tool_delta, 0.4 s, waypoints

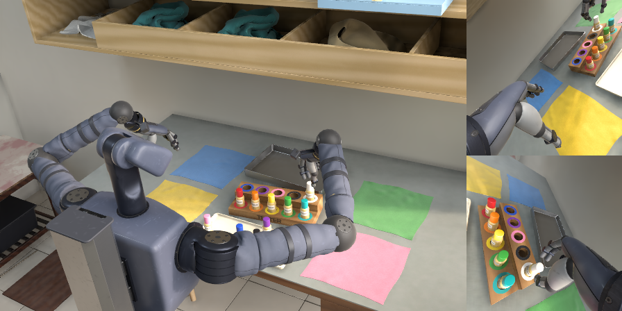R 159 994 1452, 0 100 0, -33 0 95, 38, tips 15 20 124, 23 73 125, 6 73 125, -10 40 66, -22 39 59. L -330 906 1546, 0 100 0, -78 0 -63, 96, tips 15 12 123, 21 -106 124, 4 -106 125, -13 -107 122, -28 -104 102. Base. Camera 1128, -5 52 85, 100 10 0

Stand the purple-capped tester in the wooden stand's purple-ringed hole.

R543483475t500500500i500500500m500500500r500500500l500500500 L500500500
